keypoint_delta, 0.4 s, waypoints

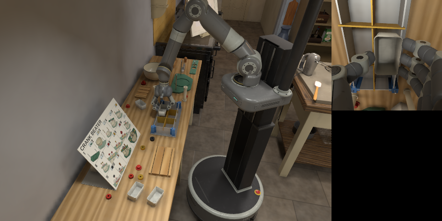R -8 927 1250, -3 100 1, -98 -3 18, 44, tips 0 -33 176, 30 34 178, 0 34 178, -30 34 178. Base. Camera 1036, 1 61 79, 100 -1 0

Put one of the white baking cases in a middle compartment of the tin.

R501527500487500502515502497t500502500i500499500m500499500r500499500 B500500500
